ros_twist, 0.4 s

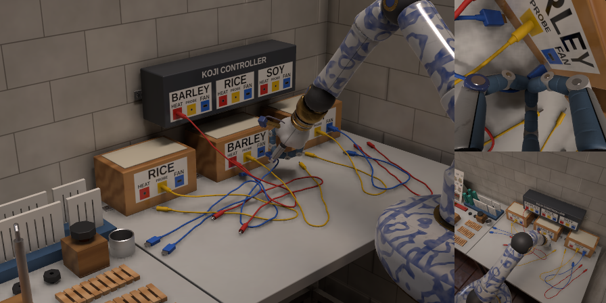R 677 -61 846, 59 1 -80, 33 -91 24, 0, tips 0 -11 133, 4 2 131, -7 6 132. Base. Camera -499 1107 1548, 70 -60 -38, -65 -76 -1

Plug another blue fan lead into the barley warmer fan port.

twist: {linear: {x: 0.000, y: 0.000, z: 0.000}, angular: {x: 0.00, y: 0.00, z: 0.00}}
gripper: {position: 0.000}
thumb: {thumb_x: 0.000, thumb_y: -0.007, thumb_z: 0.007}
index: {index_x: 0.010, index_y: 0.005, index_z: 0.010}
middle: {middle_x: -0.010, middle_y: 0.005, middle_z: 0.010}
cmd_vel: {linear: {x: 0.000, y: 0.000}, angular: {z: 0.000}}
